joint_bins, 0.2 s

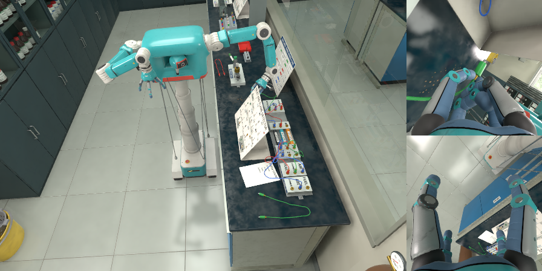R joints 86 40 -46 103 99 -115 -8, 401 -120 1290, 0 0 -100, 0 100 0, 126, tips 0 -73 123, 72 0 123, 0 72 123, -72 0 123. L joints -23 102 -57 93 22 54 -103, 145 533 964, 41 -64 -64, 90 20 38, 0, tips 0 -18 96, 7 0 122, 0 17 68, -10 0 123. Torso joints 615. Base. Camera 1650 225 2226, -67 -4 -74, 3 100 -8

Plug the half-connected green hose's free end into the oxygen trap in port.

128 128 128 128 128 128 128 255 128 128 128 128 128 128 128 128 128 128 128 128 128 137 125 121 136 141 169 0 128 128 128 128 128 128 128 128 128 128 128 128 128 128 128 128
